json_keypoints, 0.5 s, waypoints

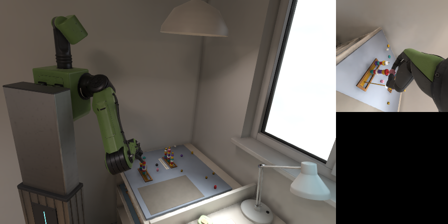R 295 -288 909, 36 -46 -81, 77 64 -3, 5, tips 18 32 106, 18 60 109, 6 44 67, -10 41 59. Base. Camera -731 -674 1624, 92 22 -33, 25 -97 7
{"arm": {"points": [251.9, -232.6, 1006.8, 285.0, -295.9, 909.6, 304.2, -279.9, 908.9], "thumb": [18.5, 31.8, 106.3], "index": [18.4, 59.9, 108.8], "middle": [6.3, 43.6, 67.1], "ring": [-10.5, 41.4, 58.8]}, "base": [0.0, 0.0, 0.000]}

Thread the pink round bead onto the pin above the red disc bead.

{"arm": {"points": [288.5, -243.6, 1020.5, 324.7, -305.1, 923.5, 340.7, -293.2, 924.0], "thumb": [18.5, 33.9, 105.6], "index": [19.3, 54.6, 106.0], "middle": [6.2, 43.6, 67.8], "ring": [-10.5, 41.4, 58.7]}}
